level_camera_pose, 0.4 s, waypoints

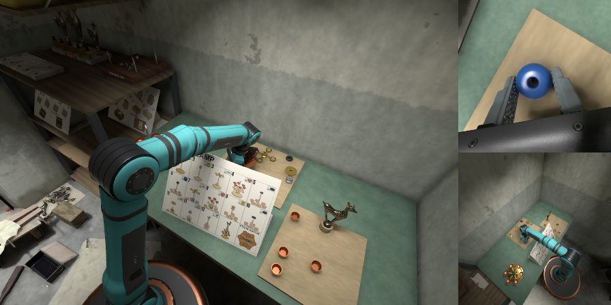R 6 774 727, -40 91 -8, -20 0 98, 41. Camera 805, 2 67 74, 100 -2 0
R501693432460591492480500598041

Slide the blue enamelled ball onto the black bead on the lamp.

R498684433460591492480500598028
